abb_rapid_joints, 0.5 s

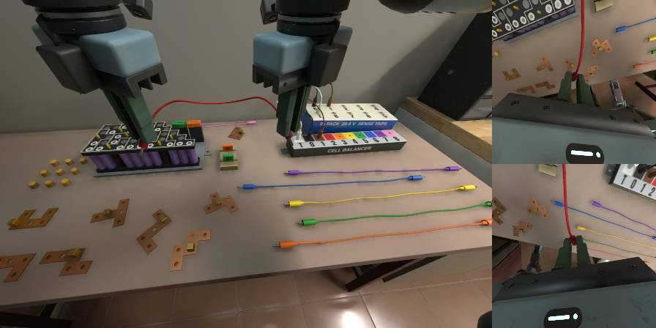R joints 159 27 -93 98 119 -99 43, 470 -101 1020, 4 -2 -100, 49 -87 4, 11. L joints 159 30 -91 100 117 -100 41, 468 120 1026, 6 3 -100, -51 -86 -5, 11. Torso joints 265. Base. Camera 238 -9 1169, 71 -7 -70, -10 -99 0
T_ROB_R: MoveAbsJ [159.0,27.0,-92.8,98.1,118.7,-98.5,42.9], vmax, fine, tool0;
T_ROB_R: g_MoveTo 10.9;
T_ROB_L: MoveAbsJ [158.6,30.1,-90.9,100.3,117.3,-100.3,41.3], vmax, fine, tool0;
T_ROB_L: g_MoveTo 10.9;
Set_torso [265.4];
Set_base [0.0,0.0,0.0];

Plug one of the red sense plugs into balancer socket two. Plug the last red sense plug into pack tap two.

T_ROB_R: MoveAbsJ [158.0,29.7,-89.2,101.2,117.4,-97.7,49.9], vmax, fine, tool0;
T_ROB_R: g_MoveTo 0.1;
T_ROB_L: MoveAbsJ [159.6,29.8,-90.1,101.3,118.4,-96.8,49.5], vmax, fine, tool0;
T_ROB_L: g_MoveTo 0.0;
Set_base [0.1,-0.1,0.0];
